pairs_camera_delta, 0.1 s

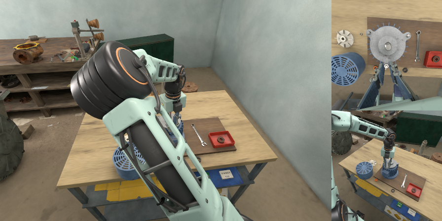R 31 77 735, 1 77 64, 89 -29 34, 18. Base. Head -7 40. Camera 710, 0 -76 -65

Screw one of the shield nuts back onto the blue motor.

position x=+0 y=+0 z=+0 grip=+5 | base forward=+0 left=+0 turn_left=+0.0 | head pan=+0.0 tilt=-0.1
